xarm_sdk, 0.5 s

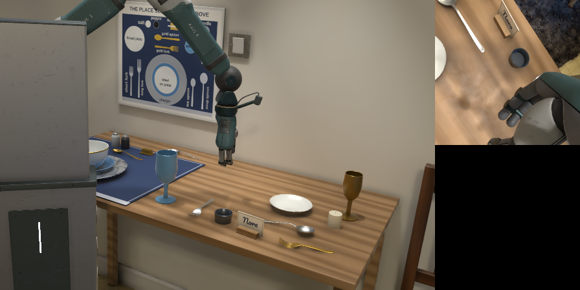R 30 -528 143, 51 -31 -80, -68 43 -60, 27, tips 15 26 124, 21 67 125, 4 68 125. Base. Camera -1247 -109 583, 92 -27 -29, -27 -96 6
arm.set_servo_cartesian([29.9, -528.3, 142.9, -143.2, 0.4, -122.2])
arm.set_gripper_position(239)
arm.move_thumb(15.0, 25.9, 124.2)
arm.move_index(21.1, 67.5, 125.2)
arm.move_middle(4.4, 68.3, 125.1)
base.move(0.0, 0.0, 0.0)

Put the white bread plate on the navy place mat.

arm.set_servo_cartesian([-72.4, -629.8, 115.6, -142.8, -0.1, -146.4])
arm.move_thumb(15.0, 25.3, 124.2)
arm.move_index(21.1, 67.4, 125.2)
arm.move_middle(4.4, 68.2, 125.1)
